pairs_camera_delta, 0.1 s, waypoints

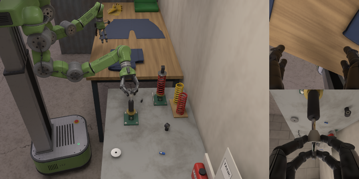R -18 18 1284, 20 95 -24, 97 -15 21, 22, tips 18 -18 146, 18 20 146, -18 6 142, -18 -7 142. L -284 -442 1945, -1 78 63, 47 55 -69, 126, tips 18 74 147, 18 -74 147, -18 -74 147, -18 74 147. Base. Camera 1038, 1 -78 -63

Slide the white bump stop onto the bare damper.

R: position x=+0 y=+26 z=+21 rotation rx=+0.1 ry=+0.0 rz=-0.1 grip=-15 thumb thumb_x=+0 thumb_y=+14 thumb_z=-5 index index_x=+0 index_y=-20 index_z=-8 middle middle_x=+0 middle_y=-4 middle_z=-3 ring ring_x=+0 ring_y=+4 ring_z=-3 | L: position x=+0 y=+0 z=+0 rotation rx=+0.1 ry=-0.1 rz=+0.7
